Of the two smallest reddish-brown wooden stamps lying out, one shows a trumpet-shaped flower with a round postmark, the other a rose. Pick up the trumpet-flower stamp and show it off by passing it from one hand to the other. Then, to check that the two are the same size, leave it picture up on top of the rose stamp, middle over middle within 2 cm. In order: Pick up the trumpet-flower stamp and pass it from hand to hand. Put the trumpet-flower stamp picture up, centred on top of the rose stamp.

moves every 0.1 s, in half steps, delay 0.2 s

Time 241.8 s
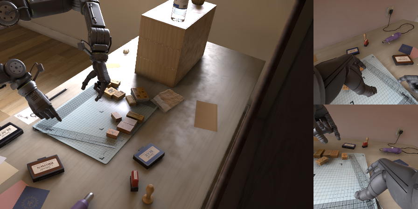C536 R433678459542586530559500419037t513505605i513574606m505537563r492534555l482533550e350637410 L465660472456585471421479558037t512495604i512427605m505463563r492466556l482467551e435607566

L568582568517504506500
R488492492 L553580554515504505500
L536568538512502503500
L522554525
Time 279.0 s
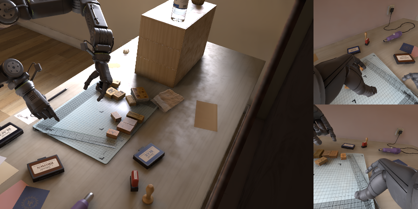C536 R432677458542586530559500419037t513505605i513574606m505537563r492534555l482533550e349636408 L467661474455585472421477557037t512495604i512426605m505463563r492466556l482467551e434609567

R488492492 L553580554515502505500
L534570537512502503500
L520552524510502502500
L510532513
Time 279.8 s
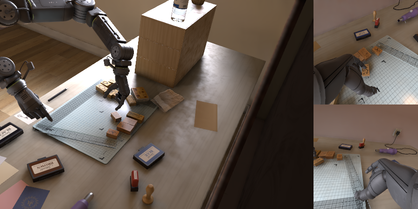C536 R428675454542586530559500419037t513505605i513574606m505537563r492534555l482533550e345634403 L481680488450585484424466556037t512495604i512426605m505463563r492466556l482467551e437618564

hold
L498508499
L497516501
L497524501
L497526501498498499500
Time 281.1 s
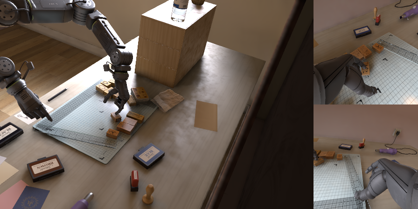C536 R428675454542586530559500419037t513505605i513574606m505537563r492534555l482533550e345634403 L481685488451585483424467555037t512495604i513427605m505463563r492466556l482467551e437620563

L437504479
L427504476
L426500476
L424498475
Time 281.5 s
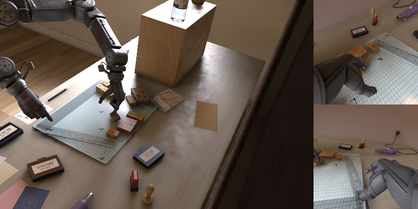C536 R428675454542586530559500419037t513505605i513574606m505537563r492534555l482533550e345634403 L475686486451585483423467555037t512495604i513427605m505463563r492466556l482467551e437618564

L422498474
L422498474
L423498472
L423498472
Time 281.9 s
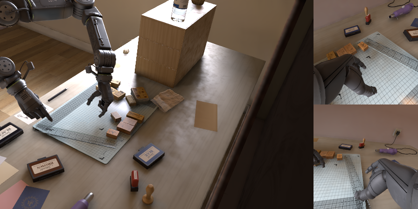C536 R428675454542586530559500419037t513505605i513574606m505537563r492534555l482533550e345634403 L464686482451585483424466555037t512495604i512426605m505463563r492466556l482467551e436615565

L422498474
L424498475
L424498475
L425498473
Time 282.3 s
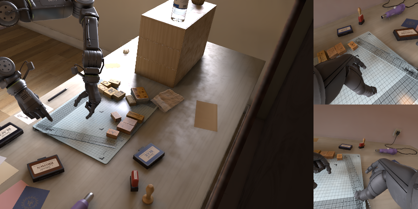C536 R428675454542586530559500419037t513505605i513574606m505537563r492534555l482533550e345634403 L453686477451585483424466555037t512495604i512426605m505463563r492466556l482467551e436614565

L430498475
L439498479
L455498484
L467494490
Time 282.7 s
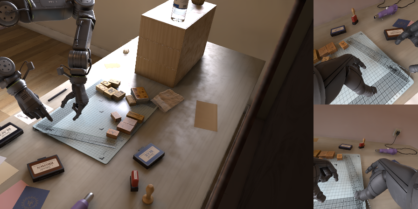C536 R428675454542586530559500419037t513505605i513574606m505537563r492534555l482533550e345634403 L441686473450585483424466555037t512495604i512426605m505463563r492466556l482467551e436616565

L482476492
R499500502 L494452493
R509502510 L515422487493500497500
R521506522 L534398478484498493500
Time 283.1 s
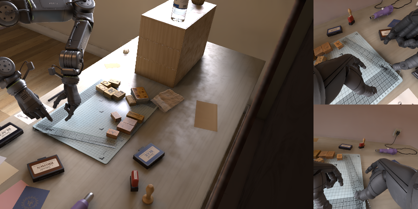C536 R428675454542586530559500419037t513505605i513574606m505537563r492534555l482533550e345634403 L436685471450585483424466555037t512495604i512426605m505463563r492466556l482467551e437618564

R539516539 L552388466478496490500
R550526549 L565388461474496489500
R550536549 L566398459474496489500
R543540541 L560412463477496492500
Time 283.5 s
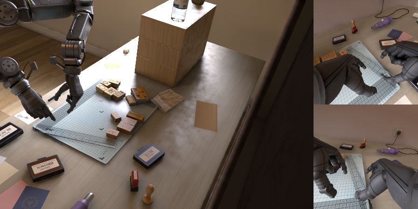C536 R431676457542586530559500419037t513505605i513574606m505537563r492534555l482533550e348635407 L440672468453586478422472556037t512495604i512426605m505463563r492466556l482467551e436613565

R528540530 L544430469481496494500
R518534519 L531446479485496493500
L516466488
R502510505 L507482494
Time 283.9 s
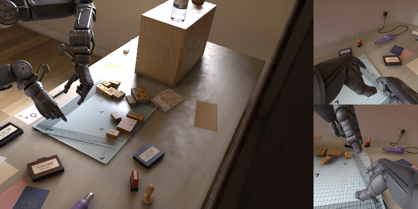C536 R439682464541586530559500419037t513505605i513574606m505537563r492534555l482533550e354638415 L450658462458584467420483557037t512495604i512426605m505463563r492466556l482467551e436614565

L501492498498500499500
hold
hold
hold
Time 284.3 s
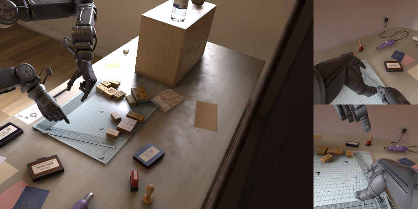C536 R440685465542586530559500419037t513505605i513574606m505537563r492534555l482533550e354639417 L453654460460584463419486557037t512495604i512426605m505463563r492466556l482467551e436614564

R489486495 L513504515504500502500
R482474487 L530510531507502503500
R467462472 L555522553511502505500
R453456457 L573532572515502507500
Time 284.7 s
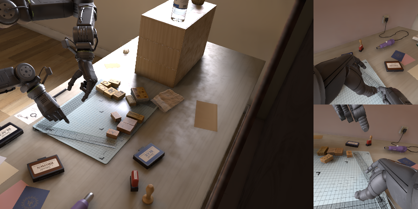C536 R439684465542586530559500419037t513505605i513574606m505537563r492534555l482533550e354639417 L454654461459584464419486557037t512495604i512426605m505463563r492466556l482467551e436614565

R449458453 L583544583517502506500
R451464454 L588556587519504506500
R459472464 L585568584519504506500
R468478473 L580578580518504508500
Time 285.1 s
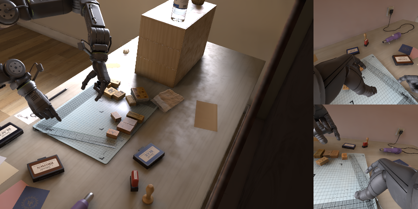C536 R433678459542586530559500419037t513505605i513574606m505537563r492534555l482533550e350636410 L465660472456585471421478557037t512495604i512426605m505463563r492466556l482467551e434609567

L567582567517504506500
L553578554515502505500
L534568537512502503500
R495498498 L520552524510502502500
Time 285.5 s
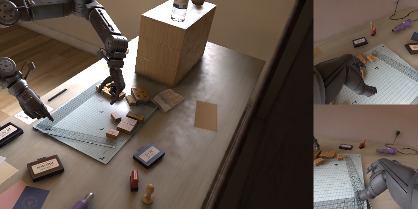C536 R429675454542586530559500419037t513505605i513574606m505537563r492534555l482533550e346633404 L477672484451585480423470556037t512495604i512426605m505463563r492466556l482467551e435612566

R496498498 L510534513
hold
hold
hold
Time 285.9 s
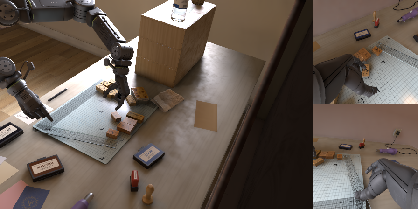C536 R429675454542586530559500419037t513505605i513574606m505537563r492534555l482533550e346633403 L481680488450585484424466556037t512495604i512426605m505463563r492466556l482467551e437617564

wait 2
L497506501
L497514501498498499500
L497522501
L498526499
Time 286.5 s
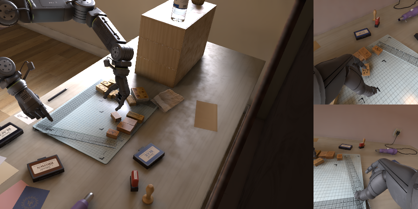C536 R429675454542586530559500419037t513505605i513574606m505537563r492534555l482533550e346633403 L481681488450585485424466556037t512495604i512426605m505463563r492466556l482467551e437618564

L497524501
L497520501
hold
hold
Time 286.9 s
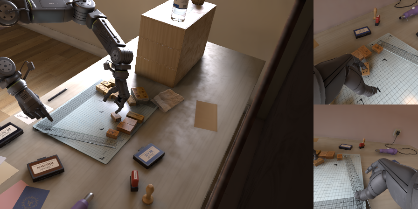C536 R429675454542586530559500419037t513505605i513574606m505537563r492534555l482533550e346633403 L481684488450585484424466555037t512495604i512426605m505463563r492466556l482467551e437619563

L490504498
L480504496
L465504489
L450502484
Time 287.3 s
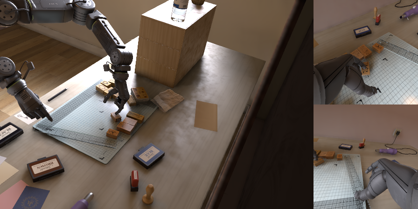C536 R428675454542586530559500419037t513505605i513574606m505537563r492534555l482533550e346633403 L481685488451585483423467555037t512495604i513427605m505463563r492466556l482467551e437620563

L437502479
L427504476i500498500
L426500476i500499500
L424498475
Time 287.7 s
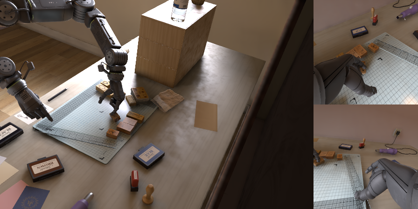C536 R428675454542586530559500419037t513505605i513574606m505537563r492534555l482533550e346633403 L475686486451585483423467555037t512495604i513427605m505463563r492466556l482467551e437617564

L422496474i500501500
L423498472
L423498472
L425498473
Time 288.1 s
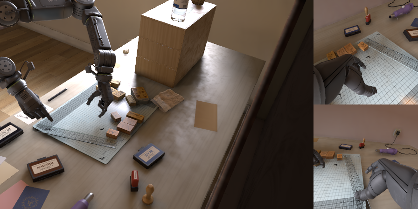C536 R429675454542586530559500419037t513505605i513574606m505537563r492534555l482533550e346633403 L464686482451585484424466555038t512495604i513426605m505463563r492466556l482467551e436614565

L424498475
L424498475
L422498474
L425498473
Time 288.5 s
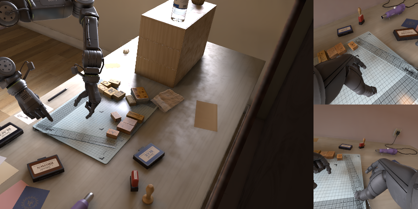C536 R429675454542586530559500419037t513505605i513574606m505537563r492534555l482533550e346633403 L453686478451585483424466555037t512495604i513427605m505463563r492466556l482467551e436614565

L430498475
L439498479
L455498484
L467494490
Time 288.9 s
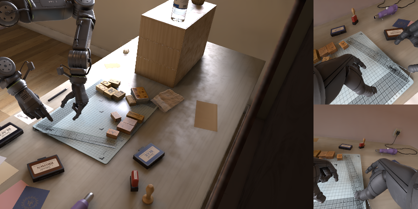C536 R429675454542586530559500419037t513505605i513574606m505537563r492534555l482533550e346633403 L441686473450585483424466555037t512495604i513427605m505463563r492466556l482467551e436616565

L482476492
R499500502 L494452493
R509502510 L515422487493500497500
R521506522 L534398478484498493500
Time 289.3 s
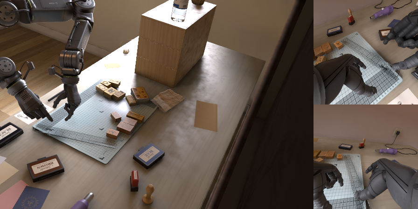C536 R429675454542586530559500419037t513505605i513574606m505537563r492534555l482533550e346633403 L436685471450585483424466555037t512495604i513427605m505463563r492466556l482467551e437618564

R538516539e532518545 L552388466478496490500
R548526550 L565388461474496489500
R548536550 L566398459474496490500
R542542543 L560412463475496491500
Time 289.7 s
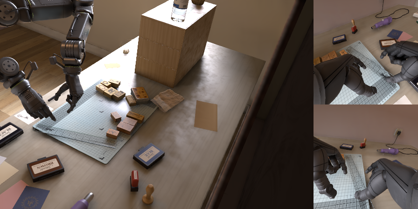C536 R431676457542586530559500419037t513505605i513574606m505537563r492534555l482533550e348634407 L440672468453585478422472556037t512495604i513427605m505463563r492466556l482467551e436613565

R528540530 L546430470482496492500
R515532520 L531446479487496494500
R506520511 L518466488491498496500
L507482494
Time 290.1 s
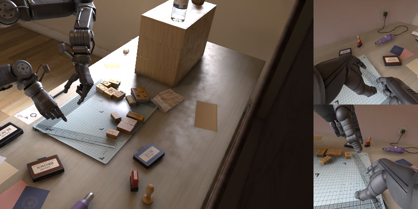C536 R439682464541586530559500419037t513505605i513574606m505537563r492534555l482533550e354638415 L450658462458584466420483557037t512495604i513427605m505463563r492466556l482467551e436613565

R499504502
hold
hold
hold
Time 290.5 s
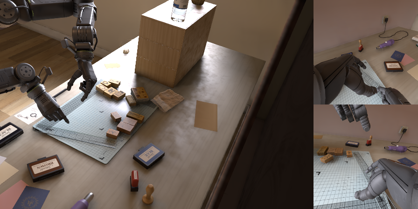C536 R440685465542586530559500419037t513505605i513574606m505537563r492534555l482533550e354639417 L453654460460584463419486557037t512495604i513427605m505463563r492466556l482467551e436614564

R489486495 L511504514504500502500
R482474487 L530510531508502501500
R467462472 L554522555514502504500
R453456457 L573532572515504505500e489482515
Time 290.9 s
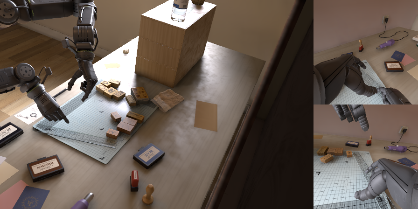C536 R439684465542586530559500419037t513505605i513574606m505537563r492534555l482533550e354639417 L454654461459584463419486557037t512495604i513427605m505463563r492466556l482467551e436613565

R449458453502500501500 L583546583516504507500e491488511
R451464454 L587554585518504508500
R459472464 L585568584519502506500
R468478473 L579576579519502506500
